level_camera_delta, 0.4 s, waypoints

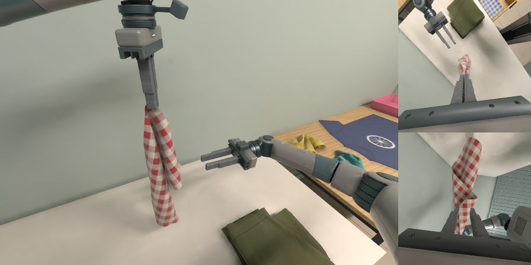R 26 441 462, -94 0 -35, 35 0 -94, 33. L -117 192 414, 0 100 0, -11 0 -99, 2. Base. Head -9 34. Camera 1549, 0 56 83, 100 0 0

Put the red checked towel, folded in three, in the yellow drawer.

R492500497500501500500 L500500501500528500498 B500500500 E500501
